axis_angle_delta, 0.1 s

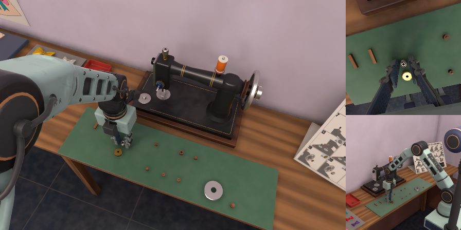R 547 44 29, 0 1 -100, -1 -100 -1, 24. Base. Camera 244 -183 750, 53 12 -84, 31 -95 6

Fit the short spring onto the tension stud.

position: 0.0 0.0 0.0; gripper: 0.0
base: 0.0 0.0 0.0
